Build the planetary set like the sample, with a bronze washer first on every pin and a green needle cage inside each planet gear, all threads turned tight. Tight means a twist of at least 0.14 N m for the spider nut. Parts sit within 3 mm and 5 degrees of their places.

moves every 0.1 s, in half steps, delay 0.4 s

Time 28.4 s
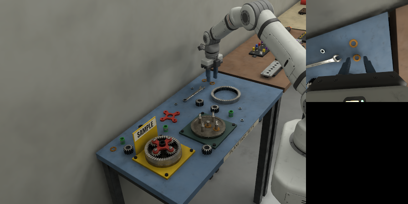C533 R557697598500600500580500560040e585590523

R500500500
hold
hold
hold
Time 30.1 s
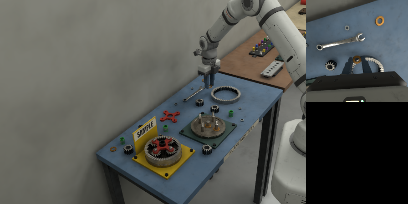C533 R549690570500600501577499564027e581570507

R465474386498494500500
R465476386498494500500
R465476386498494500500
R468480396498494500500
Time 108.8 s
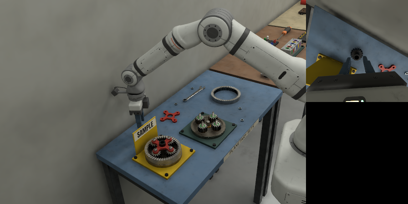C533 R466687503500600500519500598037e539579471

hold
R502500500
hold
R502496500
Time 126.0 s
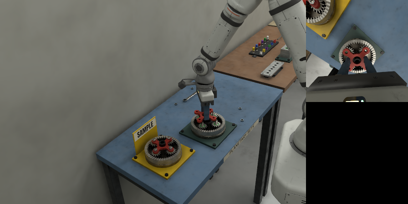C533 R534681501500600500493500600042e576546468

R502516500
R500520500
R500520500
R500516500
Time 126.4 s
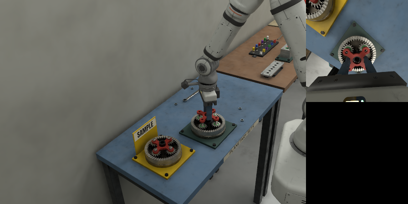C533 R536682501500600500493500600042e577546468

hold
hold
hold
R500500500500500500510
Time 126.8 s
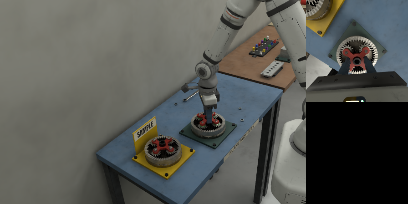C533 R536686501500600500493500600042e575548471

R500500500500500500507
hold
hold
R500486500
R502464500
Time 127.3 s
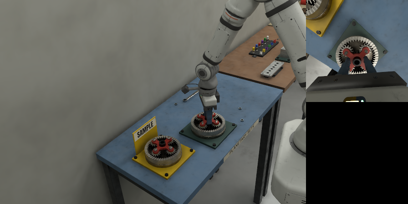C533 R536687501500600500493500600043e574549471

R508446501500498500500
R523444504500496500500
R547466512500490500476
R572504520500484498500
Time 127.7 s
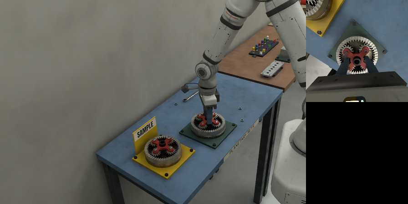C533 R536685501500600500493500600049e575548471

R592536527500478498500
R602554530500474500500
R606558529500474500500
R604556527500476500500
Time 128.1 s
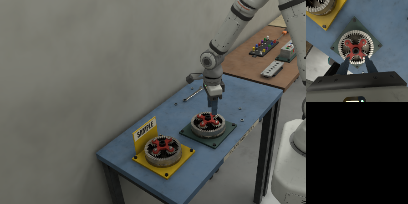C533 R543677503500600500488500599043e583543466

R585550524500480500500
R560540516500486500500
R532528509502492498500
hold
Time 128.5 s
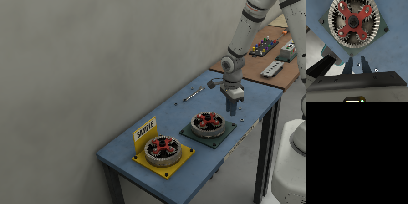C533 R564687509500600500471500596025e588544474

R502502500
R500498500500500500500
hold
hold
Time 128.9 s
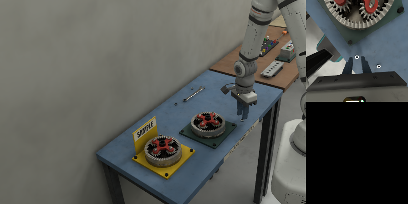C533 R575695512500600500463500593025e590548484

R500500500
R500508500
R500520500500498500500
R498526502
R500522500500498500500
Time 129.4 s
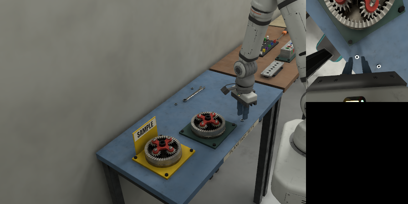C533 R575695512500600500463500593025e590548484

R500514500500498500482
hold
hold
hold
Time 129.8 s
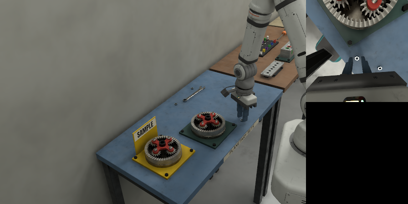C533 R575698512500600500462500592025e588551487

hold
hold
R498488498
R494470499500496500500
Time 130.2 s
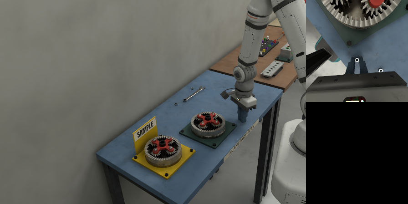C533 R575700512500600500461500592013e587552489

R477454496500480500500
R448448492500456500500
R421446489500436500500
R409444487498424500500
R407442487498420502500
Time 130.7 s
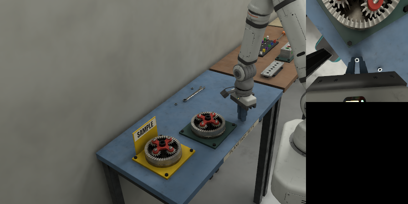C533 R574697512500600500460500592012e588550486

R405442488498420502500
R404444486498422502500
R404446486498422500500
R417462488500428500500
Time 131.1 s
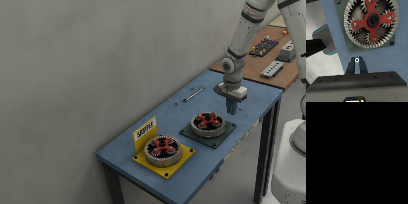C533 R560686510501600500427501568012e587545475

R434488491500438502500
R457514495498458502500
R473530498498480500500
R488538498
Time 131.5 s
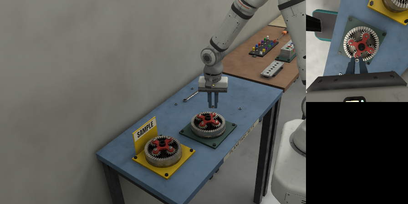C533 R540674507501600500402501518012e583543467

R494538499
R500528498
hold
R500502500
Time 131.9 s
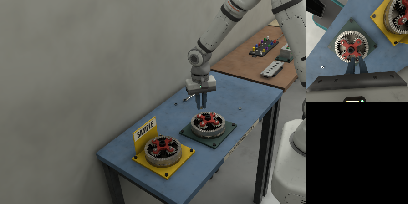C533 R530675505500600500401500486012e577546468

hold
hold
R501500504
R499500508
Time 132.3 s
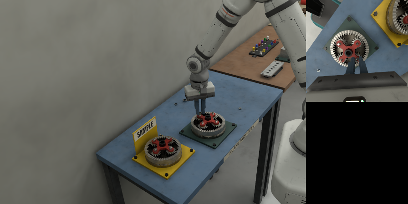C533 R529681505501600500401500486012e574549471

R500502512
R500504510
R499506506
R498510502
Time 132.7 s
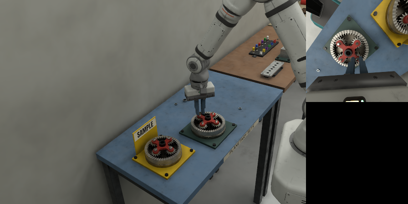C533 R529681505500600500401500486012e574549471

R500514500
R502514500500508500500
R500508500502548500500
R500502500502594500500
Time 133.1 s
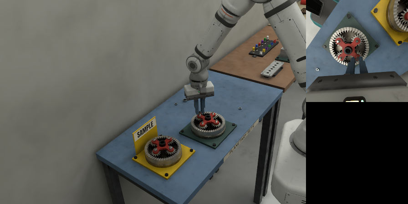C533 R529682507500600500401500486012e573550472

R500502500502620500500
R500502500500624500500
R500502500500624500500
R500502500502626500500
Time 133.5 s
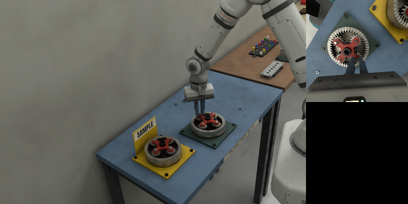C533 R529684508500600500400500499012e572551473

R500502500502626500500
R500502500500626500500
R500502500500624500500
R500502500500624498500
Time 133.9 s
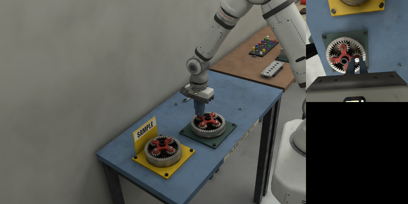C533 R529684508500600500433500575012e572551473

R500504500500626500500
R500504500500626500500
R500502500500626500500
R500502500500624498500
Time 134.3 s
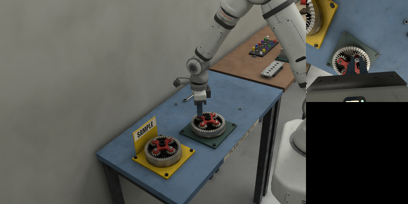C533 R529684507500600500516500599012e572550473

R500504500502624498500
R500504500502626500500
R500502500502626500500
R500502500500626500500
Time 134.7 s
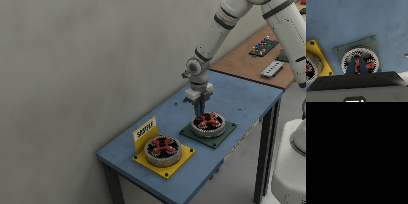C533 R529684507500600500586500550012e572551473

R500502500500624500500
R500502500500626500500
R500502500502626500500
R500502500502626500500
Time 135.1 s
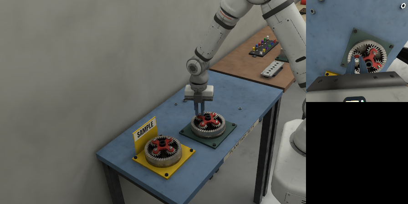C533 R529684507500600500594500465012e572551473

R500502500500624500500
R500502500500616500500
R500502500500576500500
R500502500500532500500
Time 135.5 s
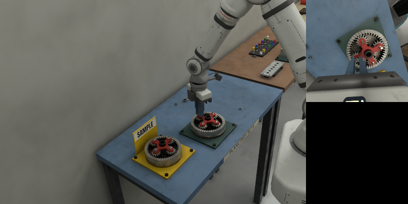C533 R529684507500600500532500405012e572551473

hold
hold
R500502500500500500510
R500502500500500500507
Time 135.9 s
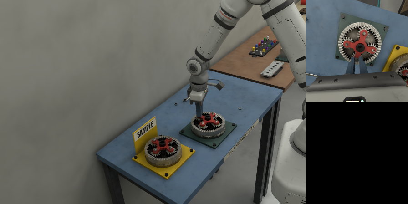C533 R529684507500600500459500409012e572551473

hold
hold
R502500500500492500500
R502500500500452500500
R500500500500408500500
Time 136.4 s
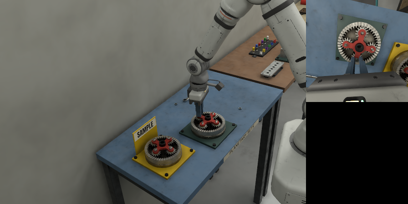C533 R529685508500600500456500410018e572551473

R500500500500384500500
R500500500500378500500
R500500500498378500500
R500500500498378500500
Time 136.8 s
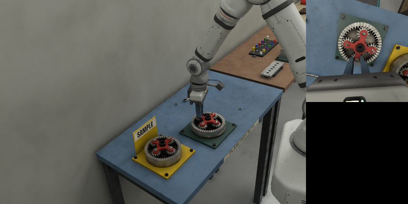C533 R529685508500600500469500405019e572551473

R500500500498378500500
R500500500500378500500
R500500500500378500500
R500500500498378500500
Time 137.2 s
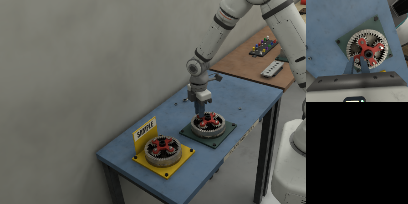C533 R529685508500600500559500419019e571551473

R500500500498378500500
R500500500498378502500
R500500500500378502500
R502498500500378500500
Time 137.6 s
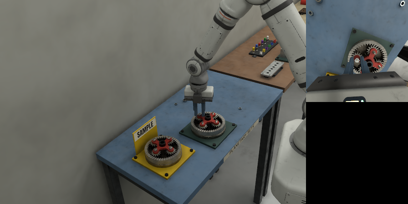C533 R529685508500600500599500483019e571551473

R502498500500376500500
R500500500500378500500
R500500500500378500500
R500500500498378500500
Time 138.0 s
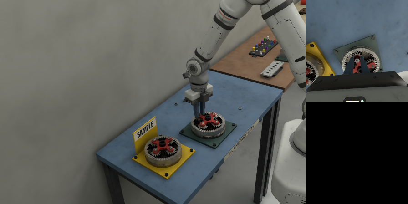C533 R529685508500600500569500572019e572551473

R500500500498378500500
R500500500500378500500
R500500500500378500500
R500498500500378500500
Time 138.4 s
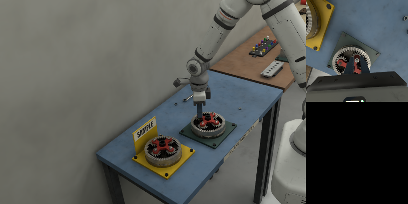C533 R529685508500600500500500600019e571551473

R500500500498378500500
R500500500498386502488
R500500500500426502500
R502498500500470500500
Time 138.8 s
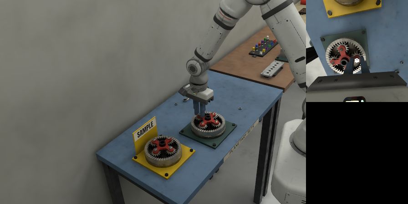C533 R529685507500600500423500564019e571551473

hold
hold
hold
R500500500500508500500
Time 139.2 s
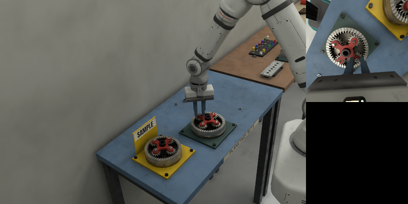C533 R529685508500600500400500495018e572551473

R500500500500548500500
R500500500500594500500
R500500500502618500500
R500500500502622500500
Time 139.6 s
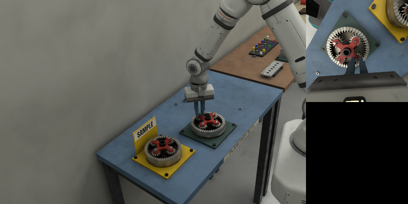C533 R529685508500600500400500493012e571551473

R500500500500622500500
R500500500500622500500
R500498500500622498500
R500498500500622498500
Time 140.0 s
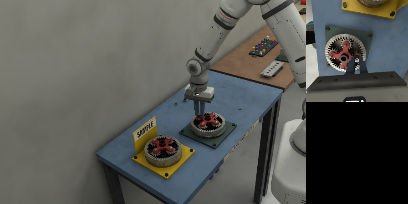C533 R529685508500600500417500555012e572551473

R500498500502622500500
R500498500502622500500
R500498500502622500500
R500498500500622500500
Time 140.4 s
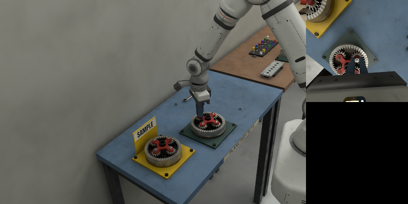C533 R529685508500600500489500599012e572551474

R500498500500622500500
R500498500500622500500
R500498500502622498500
R500498502502622498500
